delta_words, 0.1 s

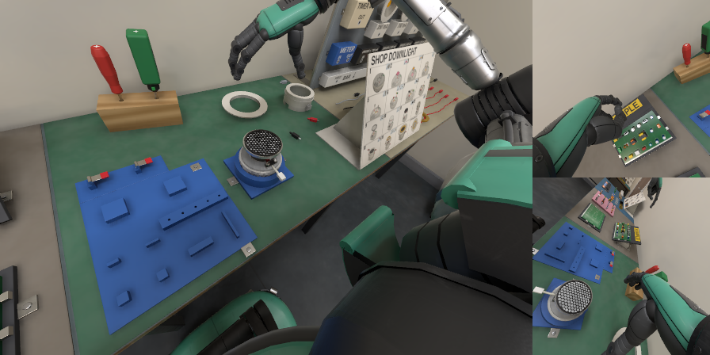R 33 183 408, -5 99 9, -95 -2 -30, 96, tips 15 -27 115, 21 115 118, 4 117 119, -13 116 116, -28 113 96. L -472 80 112, 0 100 0, 59 0 -81, 0, tips 33 -78 95, 28 -109 121, 5 -40 64, -10 -38 59, -22 -37 55. Base. Head -37 41. Camera 1182, 12 79 61, 99 -15 0

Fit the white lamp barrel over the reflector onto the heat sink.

R left 2 up 33 away 39 cw 11 tipleft 1 close 1t500504502i500500500m500498502r500500500l500501499 L right 0t500500500i500500500m500500500r500501500l501500500 B500500500 E500500
